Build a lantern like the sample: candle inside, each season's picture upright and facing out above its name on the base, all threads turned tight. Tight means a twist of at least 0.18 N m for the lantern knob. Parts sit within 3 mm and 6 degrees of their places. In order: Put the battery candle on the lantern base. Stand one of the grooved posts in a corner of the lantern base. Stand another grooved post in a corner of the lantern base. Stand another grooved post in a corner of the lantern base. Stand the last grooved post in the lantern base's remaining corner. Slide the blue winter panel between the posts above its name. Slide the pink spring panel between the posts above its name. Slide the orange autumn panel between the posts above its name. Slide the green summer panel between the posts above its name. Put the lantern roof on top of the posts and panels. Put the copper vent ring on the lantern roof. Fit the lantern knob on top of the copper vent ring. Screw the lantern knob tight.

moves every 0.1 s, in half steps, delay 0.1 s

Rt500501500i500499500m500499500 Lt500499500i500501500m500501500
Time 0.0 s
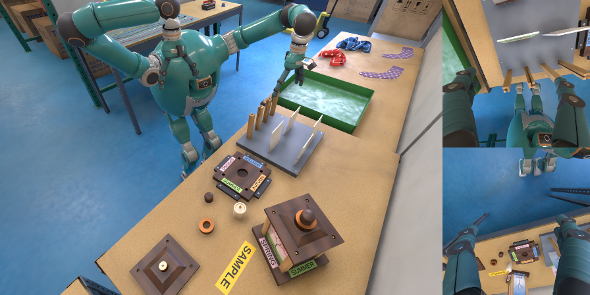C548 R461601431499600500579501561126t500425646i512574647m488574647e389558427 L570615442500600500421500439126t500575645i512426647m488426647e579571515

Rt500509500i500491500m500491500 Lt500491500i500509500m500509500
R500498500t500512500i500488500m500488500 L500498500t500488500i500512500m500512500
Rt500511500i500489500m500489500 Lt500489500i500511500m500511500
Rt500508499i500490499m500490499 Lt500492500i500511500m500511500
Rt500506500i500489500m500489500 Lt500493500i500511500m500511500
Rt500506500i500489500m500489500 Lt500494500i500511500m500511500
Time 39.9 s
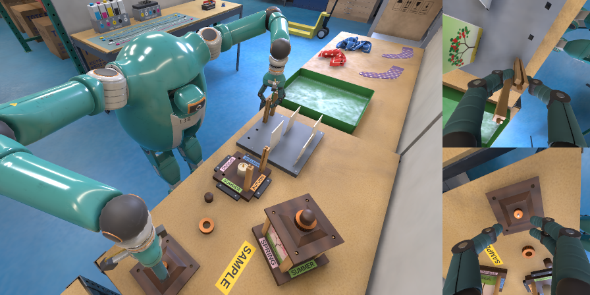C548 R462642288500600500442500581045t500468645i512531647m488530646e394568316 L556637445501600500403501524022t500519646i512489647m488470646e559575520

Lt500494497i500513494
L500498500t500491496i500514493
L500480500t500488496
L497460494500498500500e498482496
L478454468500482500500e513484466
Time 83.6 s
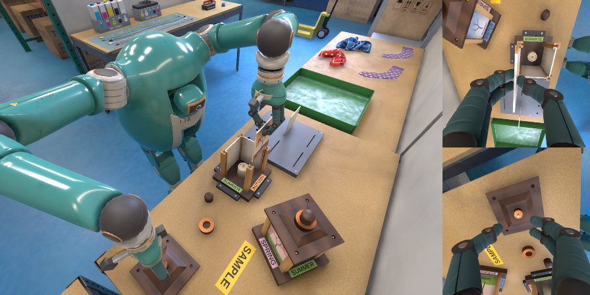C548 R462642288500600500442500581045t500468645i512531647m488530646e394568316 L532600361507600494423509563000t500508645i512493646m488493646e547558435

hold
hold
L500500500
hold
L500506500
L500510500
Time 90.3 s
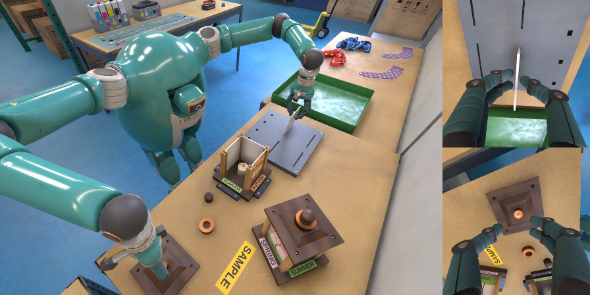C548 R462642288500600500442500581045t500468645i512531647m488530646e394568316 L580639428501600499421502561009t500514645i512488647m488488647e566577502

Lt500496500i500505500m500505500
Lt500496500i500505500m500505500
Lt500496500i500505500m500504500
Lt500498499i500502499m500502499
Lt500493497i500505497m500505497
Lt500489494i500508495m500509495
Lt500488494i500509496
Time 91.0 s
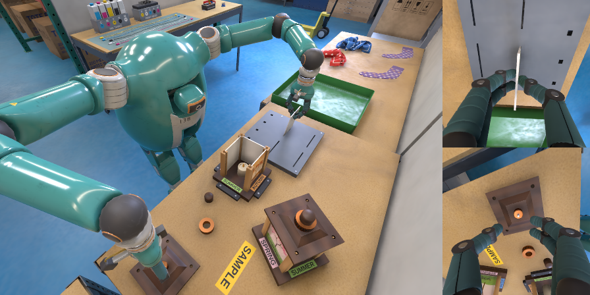C548 R462642288500600500442500581045t500468645i512531647m488530646e394568316 L580638428501600499421502562000t500511646i512493647m488493647e566577502

L500496500t500488494i500509496m500509496
L500480500
L499460499
L494428494500498500500
L487406488501492501500
L468400467500478500500e498456465
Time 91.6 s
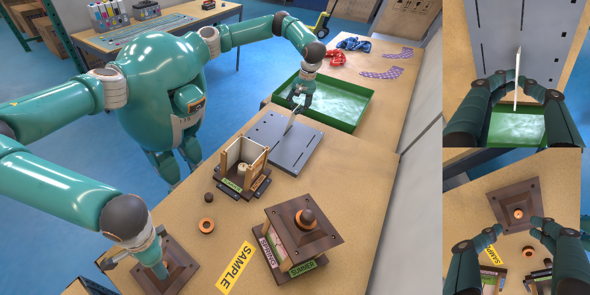C548 R462642288500600500442500581045t500468645i512531647m488530646e394568316 L580630427501600499421502561000t500509645i512494646m488494646e566574502

L449412446501466499500
L434432430503456500500
L423452419503448500500
L418462415501444499500
L418466415503444497500e485466406
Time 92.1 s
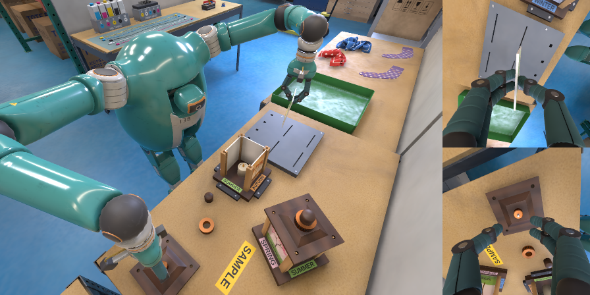C548 R462642288500600500442500581045t500468645i512531647m488530646e394568316 L566609413502600501405502532000t500509645i512494646m488494646e566564486

L417468413503444497500e476462403
L417466413500444497500
L417468413500442497500
L418466415500442497500
L418468415498444496500
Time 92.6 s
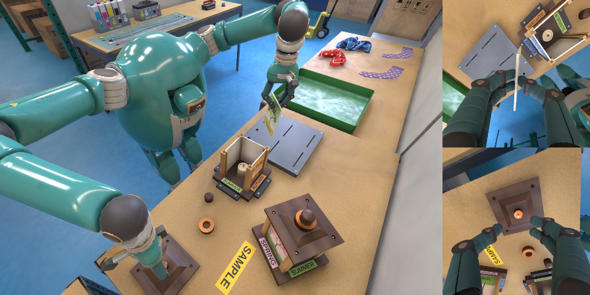C548 R462642288500600500442500581045t500468645i512531647m488530646e394568316 L546601392503600503401504486000t500509645i512494646m488494646e558555459

L418466415498444496500
L417466413498444496500
L420472416498446496500
L430498428498452496500e423486430
L446524443500462497500
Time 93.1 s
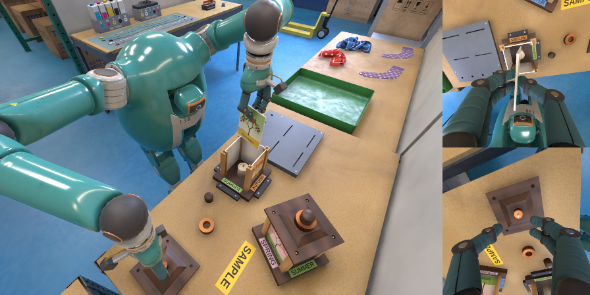C548 R462642288500600500442500581045t500468645i512531647m488530646e394568316 L521591367505600506425507435000t500509645i512494646m488494646e539548434

L469540468500478497500
L490542488
L501524499
L501508501
L499500501499500501500
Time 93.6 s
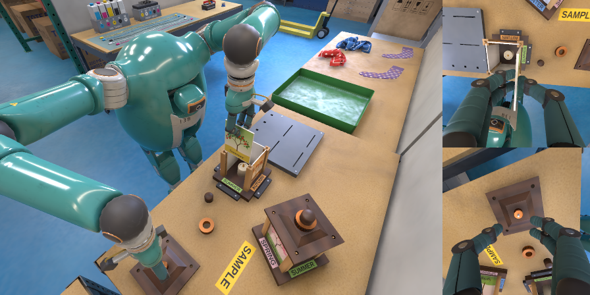C548 R462642288500600500442500581045t500468645i512531647m488530646e394568316 L513599359506600507438509422000t500509645i512494646m488494646e532550426

hold
L501502501
L501510501
L501514501
L500510500501500499500
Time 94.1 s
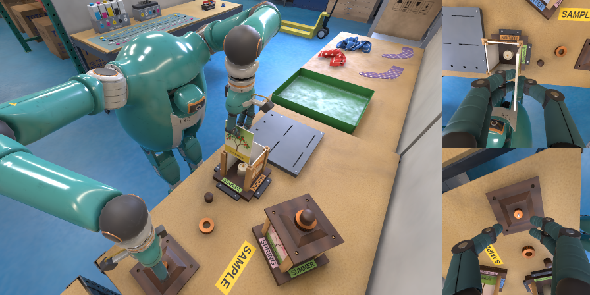C548 R462642288500600500442500581045t500468645i512531647m488530646e394568316 L513600359505600506438508422000t500509645i512494646m488494646e533551426

L500504500
hold
hold
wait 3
L501502501
L503506500503500500500
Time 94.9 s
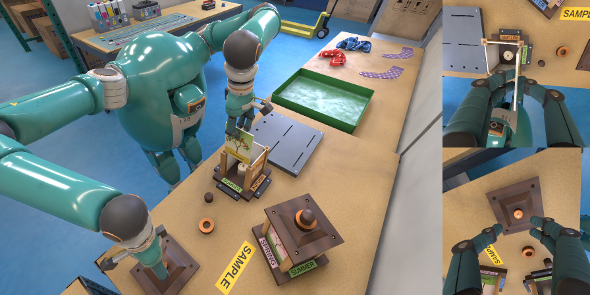C548 R462642288500600500442500581045t500468645i512531647m488530646e394568316 L513602359506600507438509422000t500509645i512494646m488494646e533551426

L501510499
L500512500
L500512500
L500510500
hold
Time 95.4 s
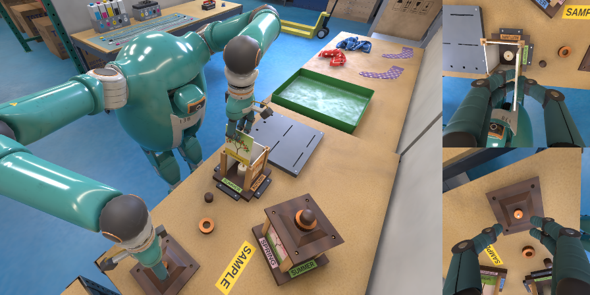C548 R462642288500600500442500581045t500468645i512531647m488530646e394568316 L514604359506600508438510422000t500509645i512494646m488494646e533553425

hold
hold
L500516500
L500536500
L501552501499498499500
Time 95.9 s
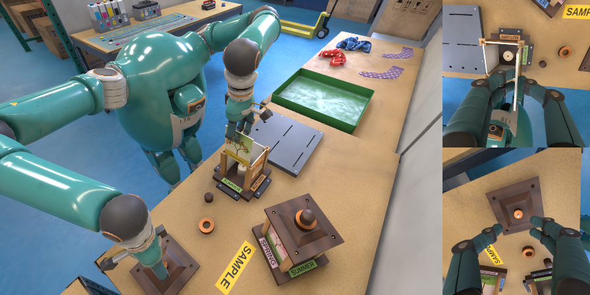C548 R462642288500600500442500581045t500468645i512531647m488530646e394568316 L514605359506600508438510422000t500509645i512494646m488494646e534553425

L499560501
L499568501
L500572500
L500570500
L500566500
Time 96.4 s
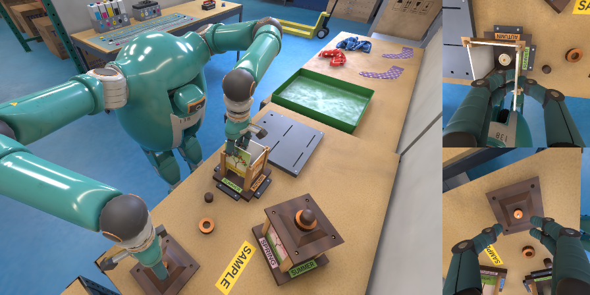C548 R462642288500600500442500581045t500468645i512531647m488530646e394568316 L514623359506600507439510422000t500509645i512494646m488494646e537561425

L500554500
L500538500
L500520500
hold
hold
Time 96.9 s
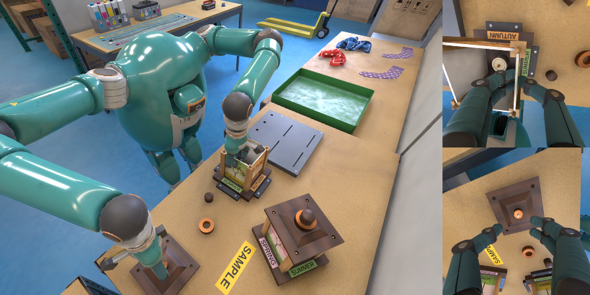C548 R462642288500600500442500581045t500468645i512531647m488530646e394568316 L514635359506600507439510422000t500509645i512494646m488494646e539567423

R499522501 Lt500491496i500507497m500507497
R499544504501500501500t500504500i500497500m500497500 Lt500497499i500502499m500502499
R499554504t500501500i500498500m500499500 Lt500501500i500499500m500499500
R497548503t500506499i500495499m500495499 Lt500502500i500498500m500498500
R499530501t500499500i500499500m500500501 L500498500500498500500t500503500i500497500m500497500
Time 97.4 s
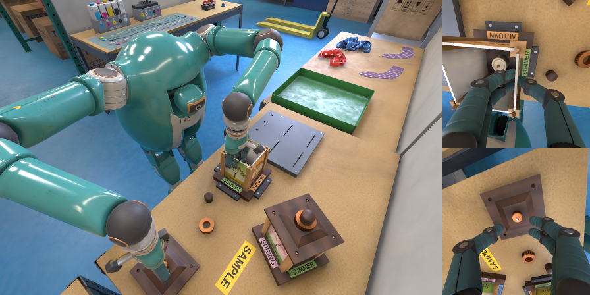C548 R462648288500600501442499581043t500470645i512530647m488529646e395570315 L514635359506600507439510422000t500510645i512493646m488493646e539567423

R500510500500500500500i500501500m500501500 L500494500t500504500i500496500m500496500
R500500500 L500480500t500512500i500487500m500487500
Rm500501500 L501464501t500520500i500479500m500479500
L507442513t500518500i500480500m500479500
L516432532499500501500i500486500m500486500
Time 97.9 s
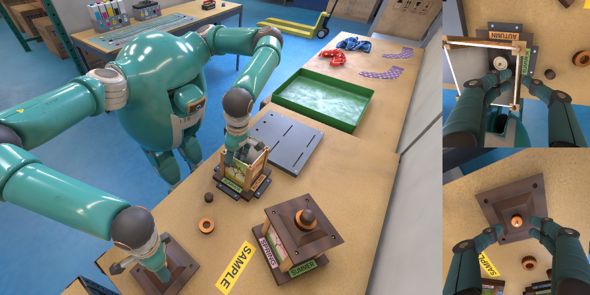C548 R462653288499600501442499581042t500470645i512529646m488529646e396571314 L514632359506600507439510421017t500519645i512485646m488485646e538565424

L533450564t500505500
L551482592497500503500e568474589
L558496605
L557498606499500504500
L555496605499502504500
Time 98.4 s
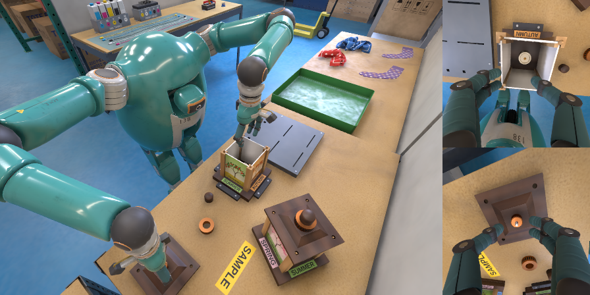C548 R462653288499600501442499581043t500470645i512529646m488530647e396571314 L522621374505600505439507421049t500534645i512467646m488467647e551557443

L557496606499502504500
L558496605497500503500
L558498605497500503500e523500621
L557498603e513500626
L555496602500500503500e503506622
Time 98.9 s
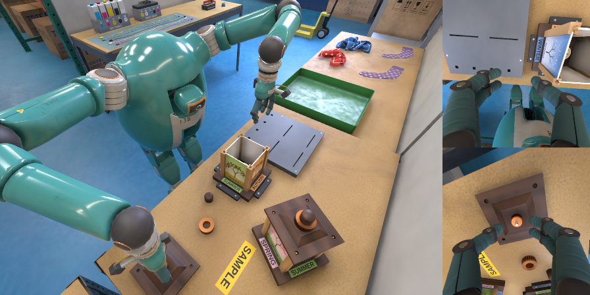C548 R462653288499600501442499581043t500470645i512529646m488530647e396571314 L539620405502600501438503421049t500534645i512467646m488467647e563558475

L555494599497500503500e493510620
L551498592e485506609
L539498570499500501500e484506581
L524498545
L510502521
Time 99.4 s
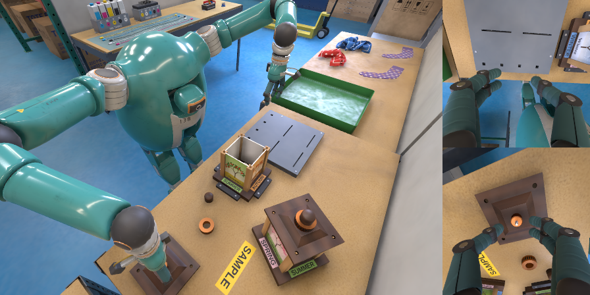C548 R462653289500600501442499581043t500470645i512529646m488529647e396571314 L553619430500600499438499421049t500534645i512467646m488467647e561559505

L504498504
hold
L500500500
R500502500t500504500i500496500m500496500
R500514500m500495500
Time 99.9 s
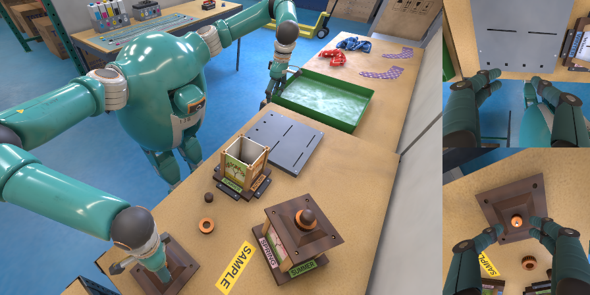C548 R462653288499600501442499581043t500470645i512529646m488530647e396571314 L554619433500600499438500421049t500534645i512467646m488467647e560560508

R500526500t500504500i500496500m500495500
R500530500i500499500m500498500
R501528501499502501500t500507499i500495499m500495499
R500518500t500502500i500498500m500498500
Rt500508498i500494499m500493498
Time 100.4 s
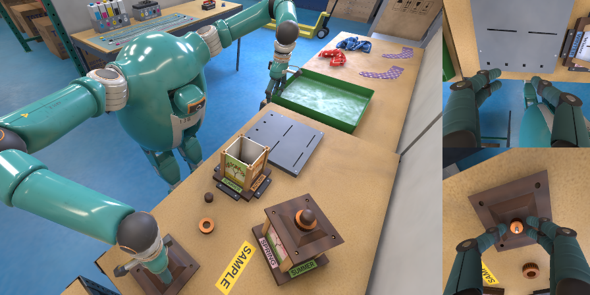C548 R462659289498600501443499582030t500477645i512524646m488523646e397573314 L554619433500600500438500421049t500534645i512467646m488467647e560560508

R500500500t500498501i500501501m500501501
Ri500501501m500502501
Rt500501501i500498501m500498501
Rt500504500i500495500m500495500
Rt500505500
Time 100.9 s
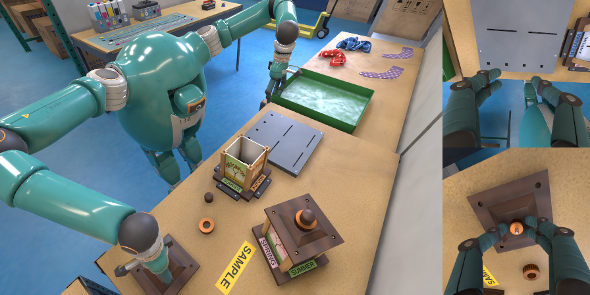C548 R462660289499600500443499582026t500478645i512522647m488521647e398573313 L554619433500600500438500421049t500534645i512467646m488467647e560560508

Rt500505500i500495500m500495500
Rt500499500i500495500m500495500
Rt500499500i500495500m500495500
Rt500503499i500498499m500498499
Rt500511497i500496498m500495498
Rt500517493i500492496m500491496
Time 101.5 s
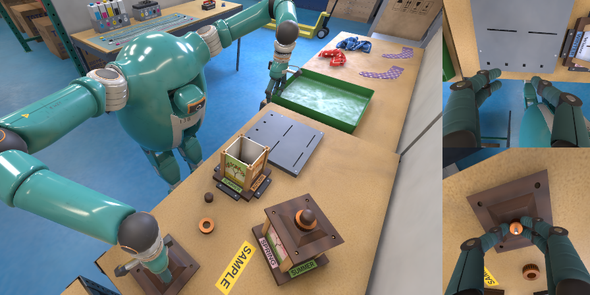C548 R462660289499600500443499582018t500481646i512515647m488515647e398573313 L554619433500600500438500421049t500534645i512467646m488467647e560560508

Rt500517493i500489496m500489496
Rt500516493m500488495
Ri500488496
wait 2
R503480503
R509460511
R529444539500498500500
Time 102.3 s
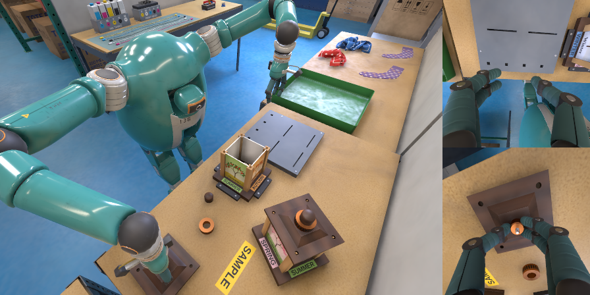C548 R462658289498600501443499582014t500484645i512515646m488515646e397573314 L554619433500600500438500421049t500534645i512467646m488467647e560560508

R550440567
R565438583e534476499
R568438589500498500500e542474499
R566438590e548478499
R566440590503498500500e558478500
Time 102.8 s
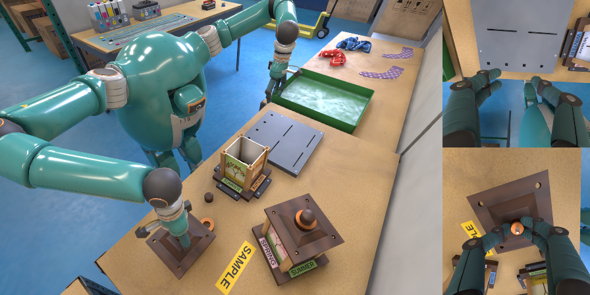C548 R475643306499600500441499581014t500484645i512515646m488515646e403567314 L554619433500600500438500421049t500534645i512467646m488467647e560560508

R569438590e565474504
R569438590e570470508
R569438590500498500500
R568442592
R569436590
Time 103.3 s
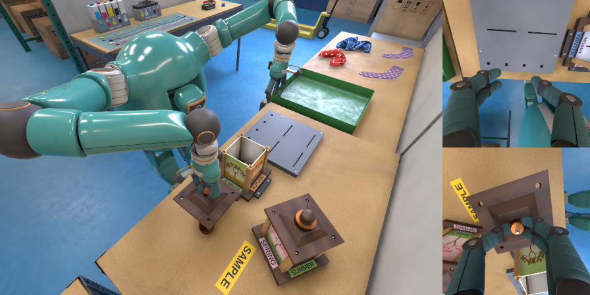C548 R493626330498600500440499580014t500484645i512515646m488515646e421560315 L554619433500600500438500421049t500534645i512467646m488467647e560560508

R568438589501498499500
R568440589
R568442589
R568454589500498500500e582470550
R562476583e576480550
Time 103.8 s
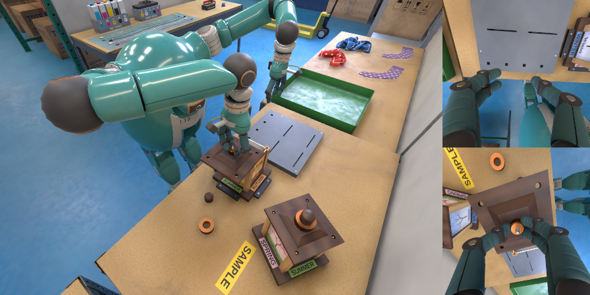C548 R511610354499600500439499579014t500484645i512515646m488515646e444553324 L554619433500600500438500421049t500534645i512467646m488467647e560560508

R546516562e559500534
R529548539e537516516
R513560515e521524501
R504544504
R500528500
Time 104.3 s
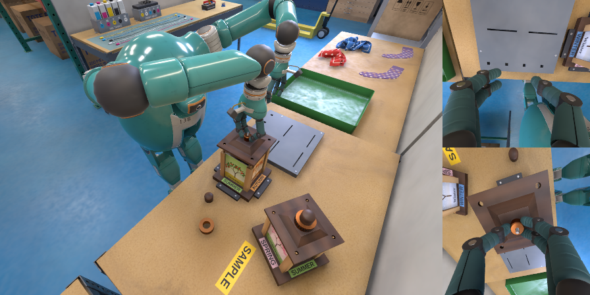C548 R522615369499600500439499579014t500484645i512515646m488515646e458553332 L554619433500600499438500421049t500534645i512467646m488467647e560560508

R500508500
hold
hold
hold
R500504500501498501500
R499508501
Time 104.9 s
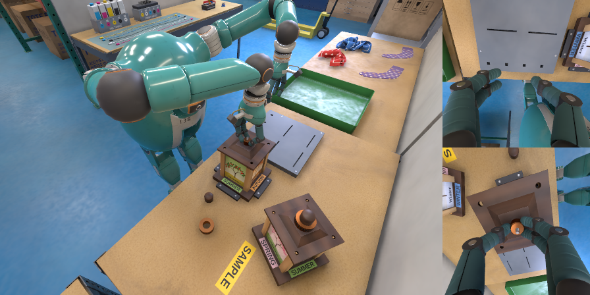C548 R522619368499600500439499579014t500484645i512515646m488515646e458555331 L554619433500600500438500421049t500534645i512467646m488467647e560560508

R499510501503500503500
R500510500
R500510500
R500510500
R500508500
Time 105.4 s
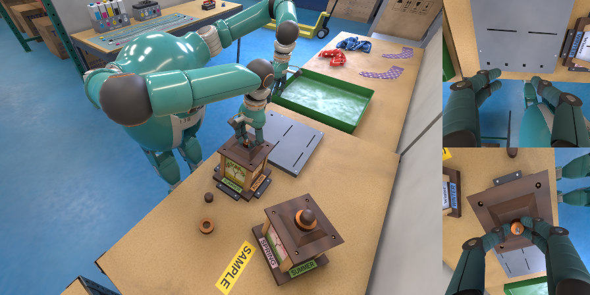C548 R522622369497600502438497579014t500484645i512515646m488515646e459556331 L554619433500600500438500421049t500534645i512467646m488467647e560560508

hold
R500500500
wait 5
Rt500510497i500492497m500492497
R499500499499498501500t500502499i500498499m500498499
Rt500499500i500501500m500501500
R500500500t500498500i500502500m500502500
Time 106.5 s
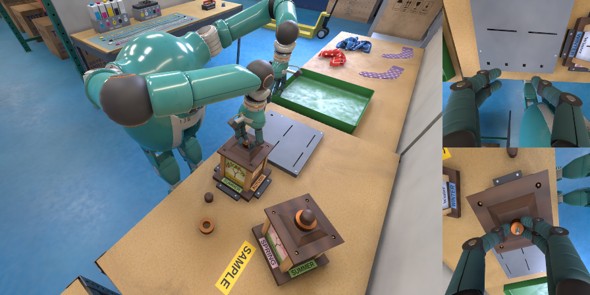C548 R522622369497600501438497578015t500483645i512516646m488515646e459557331 L554619433500600500438500421049t500534645i512467646m488467647e560560508

Rt500497500i500503500m500503500
R500496500t500495500i500506500m500506500
R500480500t500486500i500514500m500515500
R498466496t500479500i500521500m500521500
R485464478501498499500i500518500m500518500
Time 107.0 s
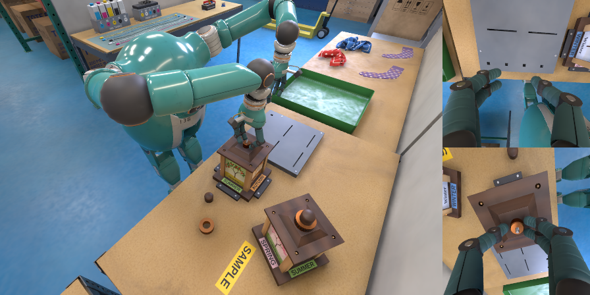C548 R522621369497600501438497578030t500476645i512523647m488523647e459556331 L554619433500600500438500421049t500534645i512467646m488467647e560560508

R469474451
R453500428500498500500
R442528412499496499500t500498500
R438540405
R438540405500496500500i500501500m500501500
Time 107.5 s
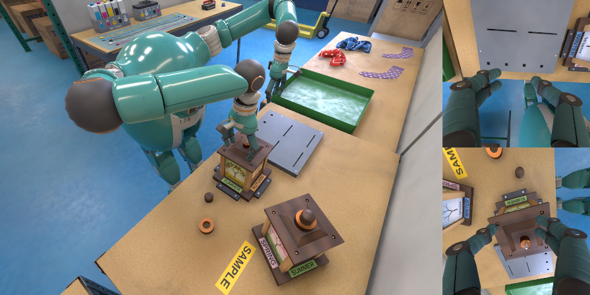C548 R513618354498600501436498577065t500459645i512540647m488540647e446556323 L554619433500600499438500421049t500534645i512467646m488467647e560560508

R439540407499496501500
R439542407497496500500e423516477
R442548412
R448556421499498499500
R459572439
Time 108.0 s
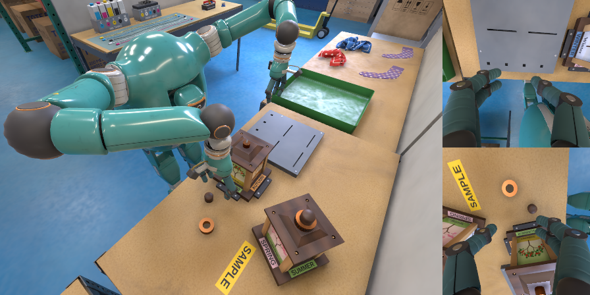C548 R498628332498600500434499575066t500458645i512541647m488541647e425562315 L554619433500600499438500421049t500534645i512467646m488467647e560560508

R470584456500498500500
R484590474
R493588487
R497570497
R500548500
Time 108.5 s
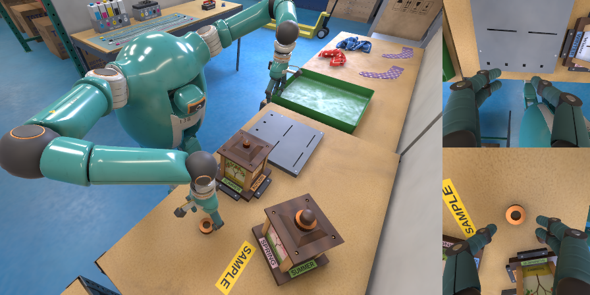C548 R490651319498600501433498574066t500458645i512541647m488541647e419572312 L554619433500600500438500421049t500534645i512467646m488467647e560560508

R500524500
hold
hold
hold
R500512500t500505500i500495500m500495500e506498500
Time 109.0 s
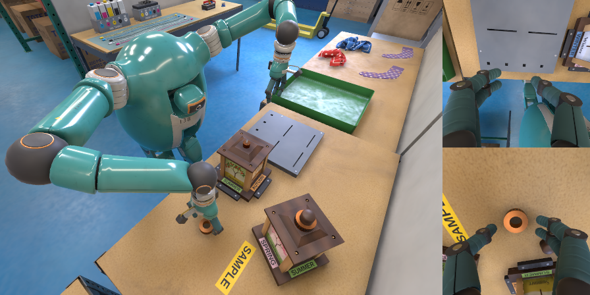C548 R489658319498600500433499574066t500458645i512541647m488541647e420575311 L554619433500600500438500421049t500534645i512467646m488467647e560560508

R501524499
R501530499t500502500i500499500m500499500
R501526499t500506500i500496500m500496500
R500516500t500502500i500498500m500498500
Rt500507499i500494499m500494499
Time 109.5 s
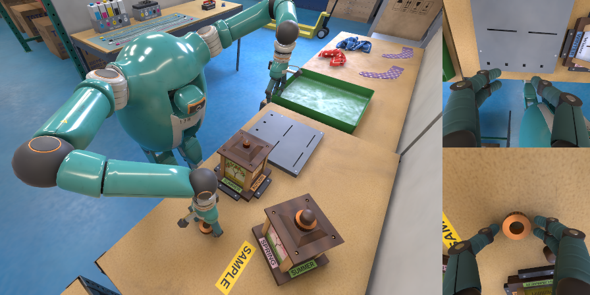C548 R490664318498600500433499574056t500464645i512536647m488536647e421577311 L554619433500600500438500421049t500534645i512467646m488467647e560560508

Rt500499500i500499500m500499500
Ri500501500m500501500
Rt500503500i500496500m500496500
Rt500505500i500495500m500495500
hold
Rt500504500i500495500m500495500
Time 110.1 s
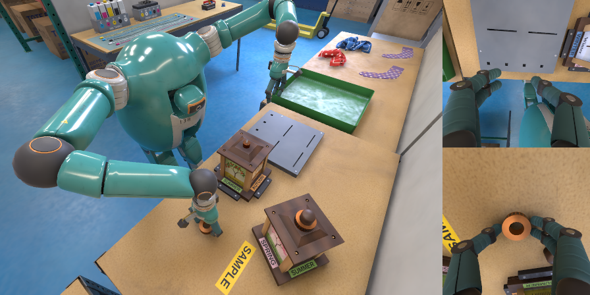C548 R490664318498600500433499574045t500468645i512531646m488531646e422577311 L554619433500600500438500421049t500534645i512467646m488467647e560560508

Rt500501500i500495500m500495500
Rt500499500m500501500
R500502500t500503500i500499500m500498500
Rt500510498i500496499m500495499
Rt500515497i500492498m500490498
hold
Rt500514496i500490497m500488497
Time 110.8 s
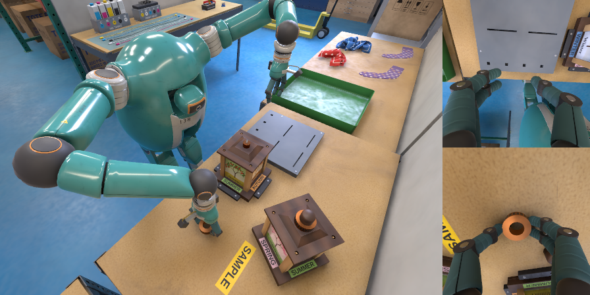C548 R490664318498600500433499574040t500471645i512528647m488529647e422577311 L554619433500600500438500421049t500534645i512467646m488467647e560560508

hold
R500500500
Ri500490498
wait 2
R500482500
R501462501
R507432510
R512410519
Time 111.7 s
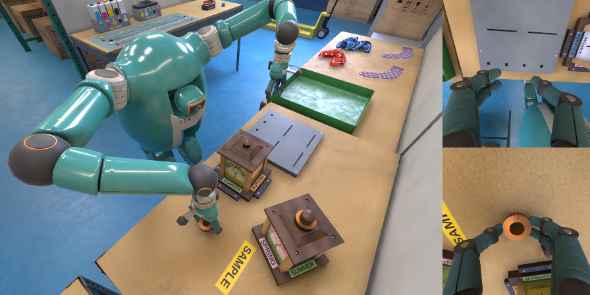C548 R490659319498600500433499574040t500472645i512528646m488529647e421575311 L554619433500600500438500421049t500534645i512467646m488467647e560560508

R524400536
R533406553500500500500e526456513
R543416568
R549424576
R553432581
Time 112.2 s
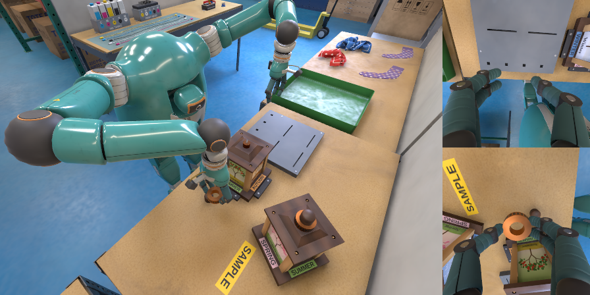C548 R498634332499600500433499574040t500472645i512528646m488529647e425565314 L554619433500600499438500421049t500534645i512467646m488467647e560560508

R553432581
R553432581
R552432582e568460539
R552432582
R550436581
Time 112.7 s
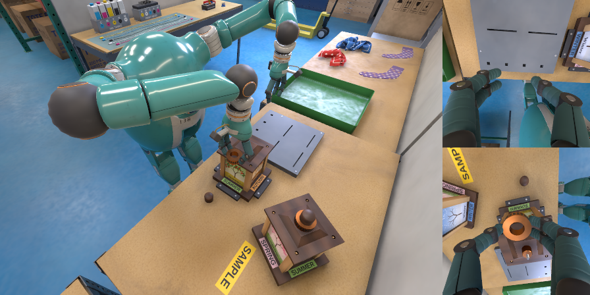C548 R512616354499600500433499574040t500472645i512528646m488529647e443556322 L554619433500600500438500421049t500534645i512467646m488467647e560560508

R547462575
R540494563
R524520536
R510530512
R500524500
